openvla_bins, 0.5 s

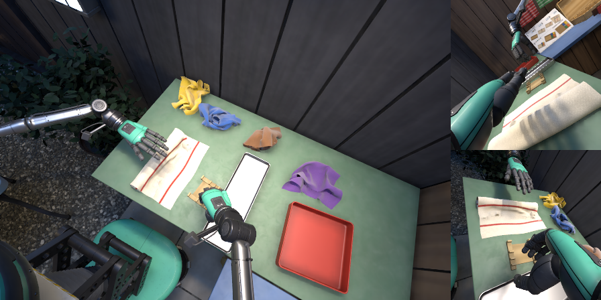R -61 191 660, -22 48 85, -32 -86 40, 42, tips 15 18 125, 21 75 126, 4 75 125, -13 76 121, -28 77 109. L -292 11 784, 35 61 71, -78 -23 58, 27, tips 58 -103 74, 27 -141 99, 4 -148 107, -18 -143 99, -39 -120 87. Base. Camera 1560, 5 -43 -90

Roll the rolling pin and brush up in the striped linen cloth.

128 128 128 128 128 128 111 128 128 128 128 128 128 128 128 128 128 128 128 128 128 128 129 136 142 125 132 126 79 128 128 128 128 128 128 128 126 127 128 127 127 128 127 127 128 128 128
